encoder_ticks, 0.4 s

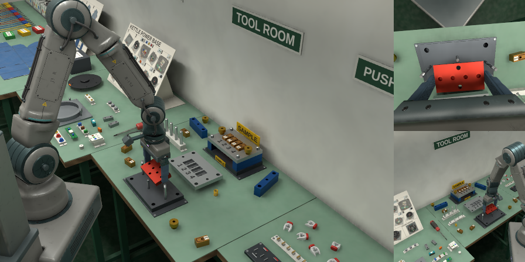R joints 29 22 -25 133 25 29 -29, 294 -270 86, 4 3 -100, 71 70 5, 100. Torso joints 512. Base. Camera -789 -606 943, 83 15 -53, 18 -98 0
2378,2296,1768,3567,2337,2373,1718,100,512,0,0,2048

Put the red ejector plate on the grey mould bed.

2327,2361,1724,3489,2256,2522,1812,89,512,0,0,2048
